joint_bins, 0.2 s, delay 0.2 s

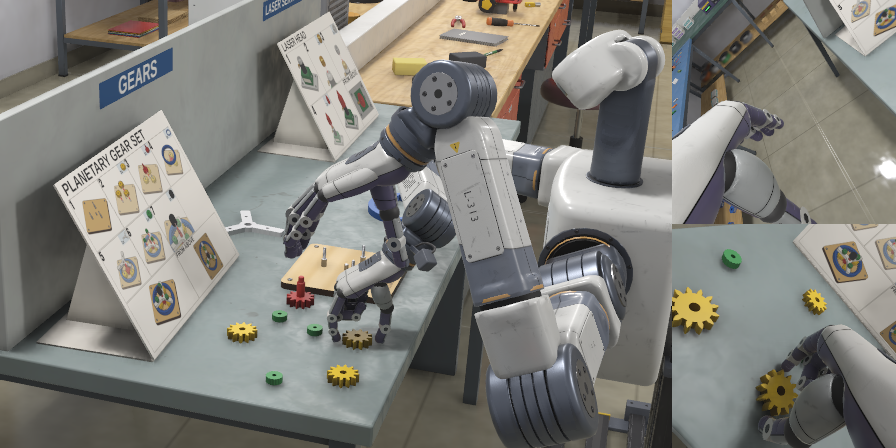R joints 90 18 -93 128 -128 90 -87, 404 43 16, 0 0 -100, 95 30 0, 35, tips 15 13 124, 16 80 125, 6 44 74, -10 40 66, -22 39 60. L joints 154 87 -89 107 100 -116 23, 322 457 339, 0 0 -100, -100 0 0, 96, tips 15 12 123, 21 -106 124, 4 -106 125, -13 -107 122, -28 -104 102. Torso joints 574. Camera 42 1581 828, 24 -90 -37, -96 -27 5

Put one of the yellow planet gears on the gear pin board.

127 128 127 128 126 128 129 69 128 129 128 128 127 128 128 128 128 128 128 128 128 128 128 128 128 128 128 128 128 128 255 128 128 128 128 128 128 128 128 128 128 128 128 128 128 128 128
